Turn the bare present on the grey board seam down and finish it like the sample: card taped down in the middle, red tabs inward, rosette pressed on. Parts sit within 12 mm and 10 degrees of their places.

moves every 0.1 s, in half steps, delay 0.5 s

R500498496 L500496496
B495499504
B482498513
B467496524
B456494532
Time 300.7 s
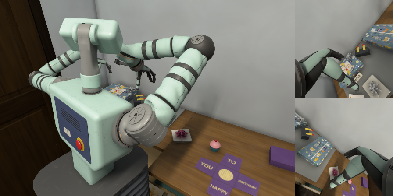C531 R496606458500600500569500573081t513490603i518589604m503590605e545551406 L429620530500600500431500428081t513510603i518411604m503411605e352606485

R487490484 L489490485 B451493535
B454494533
B464496526
B480497515
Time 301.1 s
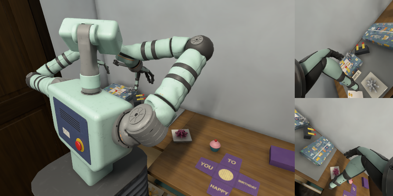C531 R490607455499600499566501575081t513490603i518589604m503590605e540551404 L421621524499600499434499425081t513510603i518411604m503411605e343606475

hold
hold
hold
hold
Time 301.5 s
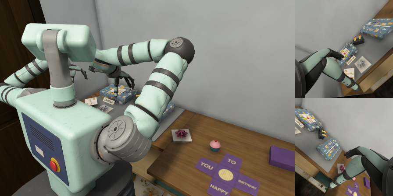C531 R469605439501600500558499581081t513490603i518589604m503590605e527551397 L394619501501600500441501419081t513510603i518411604m503411605e325606449

hold
hold
hold
hold
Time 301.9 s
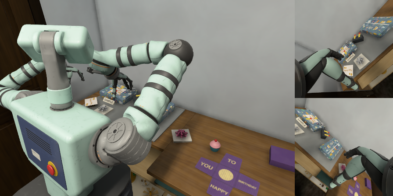C531 R471607442500600499558501582081t513490603i518589604m503590605e526551396 L395621503500600499442499419081t513510603i518411604m503411605e324606447

hold
hold
hold
R493500495499502506500
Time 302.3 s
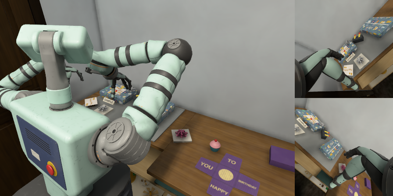C531 R469606440500600500558500582081t513490603i518589604m503590605e526551396 L393620501500600500442500419081t513510603i518411604m503411605e323606447

R488508497495508517500e508514506
R483516499491514531500e513520506
R475520502487520545500e521532507
R464520502481528559500e527546509
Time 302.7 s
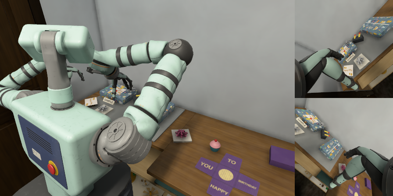C531 R470606441500600499558500582081t513490603i518589604m503590605e526551396 L394620502500600500442500419081t513510603i518411604m503411605e323606447

R455516503476538572500e530550506
R447508508469550582500e532560507
R444494515460562594500e537572505
R449476528449572604500e539580499
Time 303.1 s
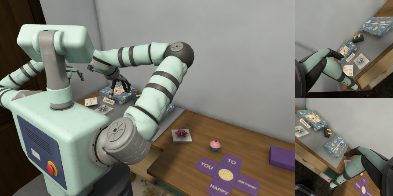C531 R465610441478597494564519575081t513490603i518589604m503590605e529556398 L394620502500600500442500419081t513510603i518411604m503411605e323606447

R462454547437582612500e539588495
R483436569424590622500e537594490
R515426591410596629500e536598483
R557426611399594633500e528600480
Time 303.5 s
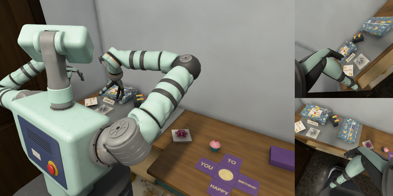C531 R450610444417556495552579532081t513490603i518589604m503590605e536569399 L394620502500600500442500419081t513510603i518411604m503411605e323606447

R603440625393590639500e523602477
R647470630390588646500e516602472
R681512625390584651500
R701556605393578652500
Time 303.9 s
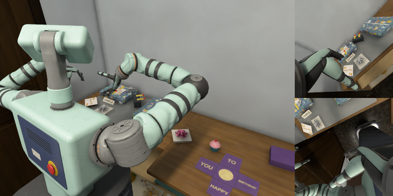C531 R447596460409490541477593471081t513490603i518589604m503590605e543587397 L394620502500600500442500419081t513510603i518411604m503411605e323606447

R700598577400574653500
R683628546409572646500
R648644515418568635500
R603642492429560620500
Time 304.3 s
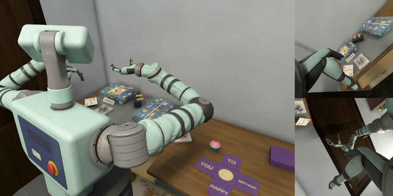C531 R478590490478490597404487477081t513490603i518589604m503590605e547608391 L394620502500600500442500419081t513510603i518411604m503411605e323606447

R562630477436552603500
R529612467441542586500e474550495
R503594462448534571500e475542498
R489574460455526559500e478532499
